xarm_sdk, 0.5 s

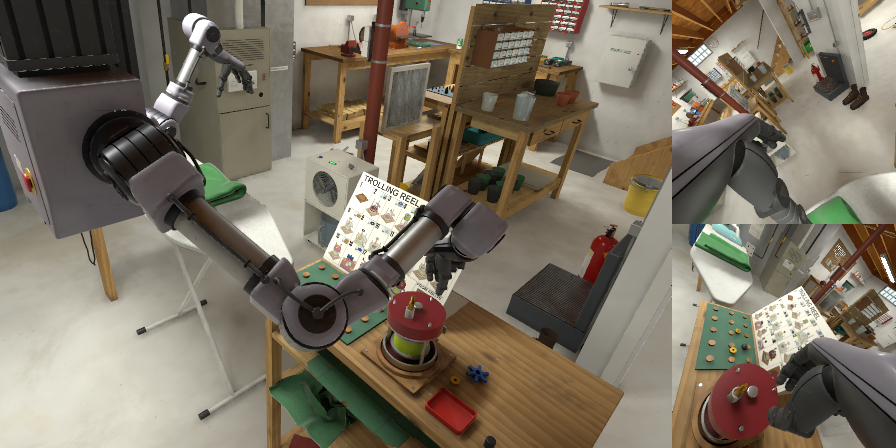R 504 -499 239, 2 -2 -100, 63 78 0, 30, tips 15 24 124, 22 69 125, 5 69 126, -11 40 66, -27 38 60. L 593 424 415, 0 0 -100, -100 0 0, 96, tips 15 12 123, 26 -105 124, 5 -106 125, -16 -106 122, -40 -102 103. Base. Camera -188 -869 805, 61 61 -51, 73 -68 7
right.set_servo_cartesian([504.0, -498.9, 238.7, 180.0, 1.6, 141.2])
right.set_gripper_position(265)
right.move_thumb(15.2, 24.1, 124.2)
right.move_index(22.4, 68.9, 125.2)
right.move_middle(5.0, 69.3, 125.6)
right.move_ring(-11.3, 40.0, 65.9)
right.move_little(-27.1, 37.8, 59.7)
left.set_servo_cartesian([592.5, 424.4, 415.5, -180.0, 0.0, -90.0])
left.set_gripper_position(850)
left.move_thumb(15.0, 12.0, 123.1)
left.move_index(25.9, -105.4, 124.4)
left.move_middle(5.0, -106.2, 125.3)
left.move_ring(-16.1, -106.4, 121.7)
left.move_little(-39.7, -102.0, 103.2)
base.move(0.0, 0.0, 0.0)

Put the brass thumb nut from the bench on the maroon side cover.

right.set_servo_cartesian([516.3, -556.2, 176.4, 179.9, 0.5, 121.3])
right.move_thumb(15.3, 24.0, 124.1)
right.move_index(22.8, 68.4, 125.3)
right.move_middle(5.0, 69.1, 125.5)
right.move_ring(-11.5, 40.2, 65.4)
right.move_little(-27.2, 37.9, 59.1)
left.set_servo_cartesian([592.7, 424.5, 415.3, -180.0, 0.0, -90.0])
left.move_thumb(15.0, 11.9, 123.1)
base.move(0.1, -0.1, 0.0)
